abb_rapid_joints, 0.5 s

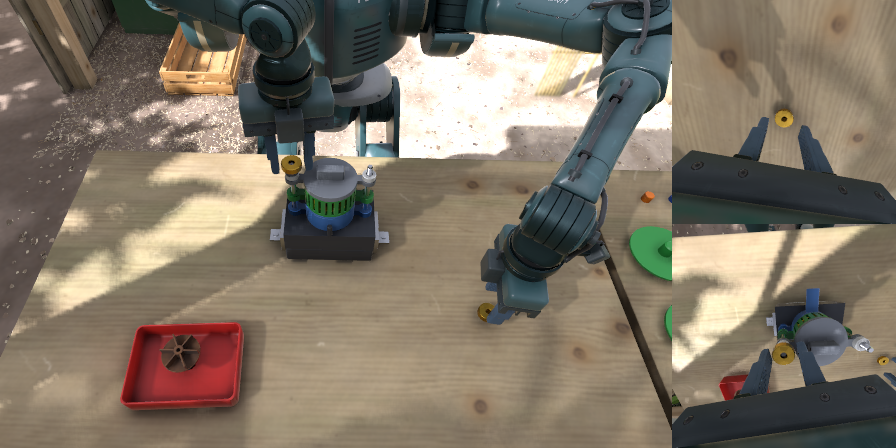R joints 131 21 -110 102 -53 81 61, 392 -49 189, 1 0 -100, -17 99 0, 36. L joints 112 38 -123 81 111 -76 116, 536 254 52, -1 0 -100, 99 -15 -1, 42. Torso joints 268. Base. Camera 822 7 640, -58 1 -81, -1 100 2
T_ROB_R: MoveAbsJ [131.0,21.5,-109.8,102.0,-53.5,80.9,60.9], vmax, fine, tool0;
T_ROB_R: g_MoveTo 35.6;
T_ROB_L: MoveAbsJ [112.4,38.2,-122.9,81.1,111.4,-75.8,116.3], vmax, fine, tool0;
T_ROB_L: g_MoveTo 42.4;
Set_torso [268.0];
Set_base [0.0,0.0,0.0];

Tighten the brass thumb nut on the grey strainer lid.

T_ROB_R: MoveAbsJ [121.9,23.6,-98.9,102.0,-60.9,88.6,-3.0], vmax, fine, tool0;
T_ROB_L: MoveAbsJ [112.5,38.2,-122.9,81.1,111.4,-75.8,116.3], vmax, fine, tool0;
